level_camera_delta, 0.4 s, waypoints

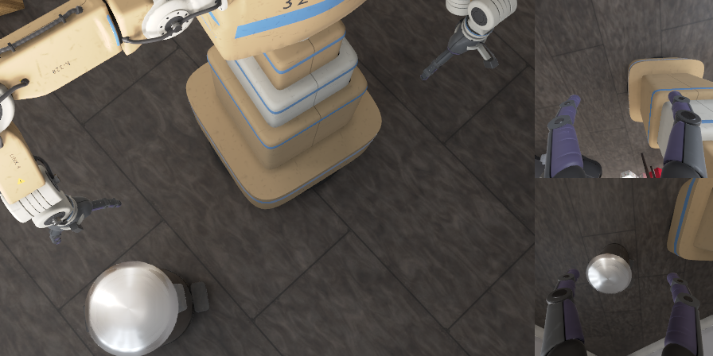R -382 1197 169, 0 100 0, 84 0 54, 126, tips 0 -74 146, 0 74 147. L 437 1197 550, 0 100 0, -84 0 -54, 126, tips 0 75 146, 0 -74 147. Camera 1875, 1 98 22, 100 -1 0

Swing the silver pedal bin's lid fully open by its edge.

R500605500500500500500 L500605501500500500500
